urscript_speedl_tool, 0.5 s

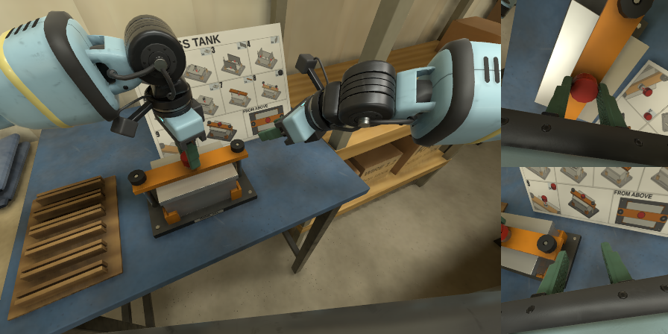R 48 315 374, -56 68 47, 64 0 77, 47. L -128 332 308, 0 100 0, -62 0 78, 35. Base. Head -5 50. Camera 466, 0 77 64, 100 0 0

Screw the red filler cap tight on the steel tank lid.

speedl(in_tool([0.000, 0.000, 0.000, 0.00, 0.00, 0.00]), a=5) # right
rq_move(147) # right
speedl(in_tool([-0.001, 0.000, 0.001, -0.02, 0.00, -0.21]), a=5) # left
rq_move(138) # left
set_base([0.000, 0.000, 0.000])
set_head([0.00, 0.00])
